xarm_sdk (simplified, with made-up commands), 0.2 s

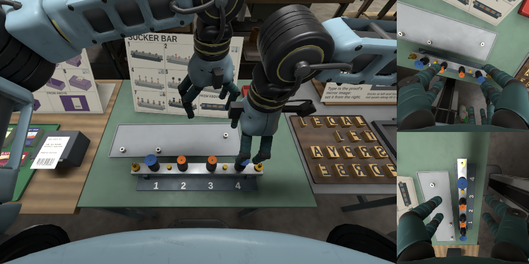R 309 -108 231, 0 0 -100, -100 0 0, 74, tips 19 -44 130, 19 46 131, -19 46 131, -19 -46 131. L 392 -24 264, 0 0 -100, 26 -96 0, 74, tips 19 44 130, 19 -46 131, -19 -46 131, -19 46 131. Base. Head 0 57. Camera 123 -1 561, 54 0 -84, 0 -100 0
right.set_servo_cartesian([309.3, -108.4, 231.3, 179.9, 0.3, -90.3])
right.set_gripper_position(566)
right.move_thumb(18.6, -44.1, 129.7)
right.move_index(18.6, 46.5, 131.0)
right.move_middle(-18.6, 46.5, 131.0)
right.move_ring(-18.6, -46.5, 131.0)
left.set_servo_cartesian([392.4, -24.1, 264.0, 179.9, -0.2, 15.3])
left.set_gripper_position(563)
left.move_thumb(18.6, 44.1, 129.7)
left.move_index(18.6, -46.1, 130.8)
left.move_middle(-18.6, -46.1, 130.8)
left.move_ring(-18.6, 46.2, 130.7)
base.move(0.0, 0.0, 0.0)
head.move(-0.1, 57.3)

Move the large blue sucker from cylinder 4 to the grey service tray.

right.set_servo_cartesian([309.4, -108.2, 231.3, 179.8, 0.2, -90.2])
right.set_gripper_position(401)
right.move_thumb(18.6, -33.8, 116.9)
right.move_index(18.6, 32.5, 116.0)
right.move_middle(-18.6, 32.5, 116.0)
right.move_ring(-18.6, -32.5, 116.0)
left.set_servo_cartesian([373.6, 11.3, 264.6, 180.0, -0.1, 32.8])
left.set_gripper_position(398)
left.move_thumb(18.5, 35.1, 118.7)
left.move_index(18.6, -31.1, 114.7)
left.move_middle(-18.6, -31.1, 114.8)
left.move_ring(-18.6, 31.2, 114.7)
base.move(0.0, -0.2, 0.0)
head.move(-0.2, 57.3)
